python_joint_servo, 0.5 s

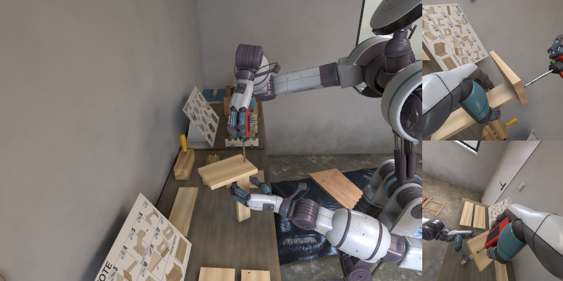R joints 84 20 -53 112 74 -89 16, 555 130 1258, -2 0 -100, 40 92 0, 35, tips 16 30 152, 30 84 154, 7 87 154. L joints -4 20 -6 124 37 -9 71, 568 140 1034, 55 -83 9, -83 -56 -5, 48, tips 22 -24 153, 30 -93 155, 6 -92 155. Torso joints 545. Base. Camera 531 980 1704, 15 -86 -49, -99 -12 -9
right.servo_j([1.466, 0.348, -0.928, 1.962, 1.291, -1.546, 0.275])
right.gripper.move(0.035)
right.move_thumb(0.016, 0.030, 0.152)
right.move_index(0.030, 0.084, 0.154)
right.move_middle(0.007, 0.087, 0.154)
left.servo_j([-0.072, 0.344, -0.107, 2.160, 0.651, -0.152, 1.243])
left.gripper.move(0.048)
left.move_thumb(0.022, -0.024, 0.153)
left.move_index(0.030, -0.093, 0.155)
left.move_middle(0.006, -0.092, 0.155)
torso.move(0.545)
base.move(0.000, 0.000, 0.000)

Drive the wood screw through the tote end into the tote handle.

right.servo_j([1.457, 0.351, -0.938, 1.964, 1.273, -1.542, 0.282])
right.gripper.move(0.021)
right.move_thumb(0.026, 0.068, 0.139)
right.move_index(0.029, 0.058, 0.145)
right.move_middle(0.007, 0.071, 0.149)
left.servo_j([-0.070, 0.338, -0.106, 2.156, 0.646, -0.147, 1.239])
left.gripper.move(0.033)
left.move_thumb(0.021, -0.064, 0.140)
left.move_index(0.029, -0.063, 0.146)
left.move_middle(0.007, -0.078, 0.151)
torso.move(0.544)
